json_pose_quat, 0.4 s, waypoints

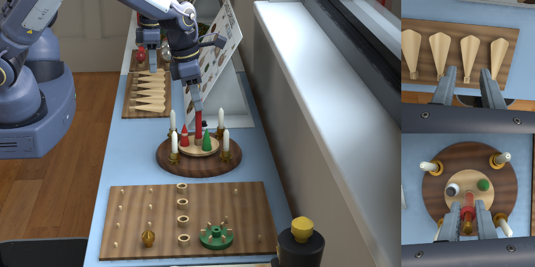R 508 -152 147, 21 0 -98, 0 -100 0, 18. L 393 185 124, 0 0 -100, 0 -100 0, 30. Base. Camera 442 -1519 743, 5 90 -44, 100 -6 -1
{"right": {"position": [0.508, -0.152, 0.147], "rotation": [0.001, 0.995, -0.002, 0.105], "gripper": 0.018}, "left": {"position": [0.393, 0.185, 0.124], "rotation": [0.000, -1.000, 0.000, 0.001], "gripper": 0.030}, "base": [0.000, 0.000, 0.000]}

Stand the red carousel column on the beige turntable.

{"right": {"position": [0.508, -0.151, 0.147], "rotation": [-0.001, 0.995, -0.002, 0.102], "gripper": 0.036}, "base": [0.000, -0.001, 0.000]}
